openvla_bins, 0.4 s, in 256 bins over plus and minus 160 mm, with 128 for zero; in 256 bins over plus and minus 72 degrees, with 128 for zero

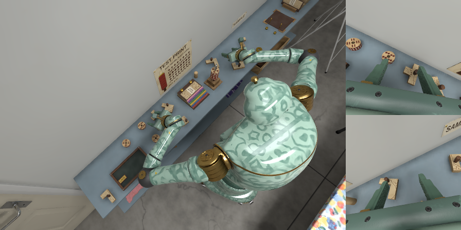R 356 -404 1281, -32 -40 86, 88 -46 11, 67. L -115 20 1158, -62 -10 77, 48 -83 28, 66. Base. Camera 1182, -9 -38 -92

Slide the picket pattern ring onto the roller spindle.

128 128 128 128 128 128 155 70 180 121 125 122 110 154 128 128 128
